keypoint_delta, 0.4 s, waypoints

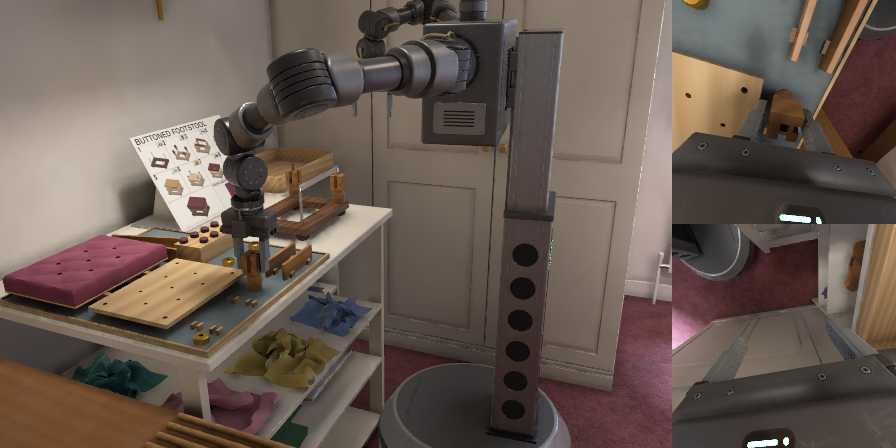R 111 322 2039, 0 100 0, -93 0 36, 110. L -195 507 1199, 0 100 0, 93 0 -36, 47. Base. Camera 575, -1 33 94, 100 3 0

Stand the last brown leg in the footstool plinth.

R501500500499501502498501498 L501497500481499508517499494 B500500500
